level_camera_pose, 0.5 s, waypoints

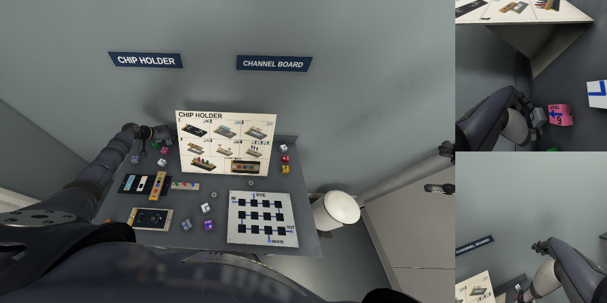R 452 287 166, -59 47 65, 64 -22 74, 96, tips 15 -12 123, 21 106 124, 4 106 125, -13 107 122, -28 104 102. L -328 668 555, -14 89 43, -95 0 -31, 26, tips 15 -18 125, 15 -75 125, 6 -44 74, -10 -40 66, -21 -39 60. Base. Head 12 54. Camera 698, 0 81 58, 100 0 0
R613572291441547565564478574096t500500500i500500500m500500500r500500500l500500500 L418667389486589543405500469026t500500500i500500500m500500500r500500500l500500500 B500500500 E500500

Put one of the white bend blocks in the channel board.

L418668389486589543405500470013t500491500i500509500l501500500 E500499
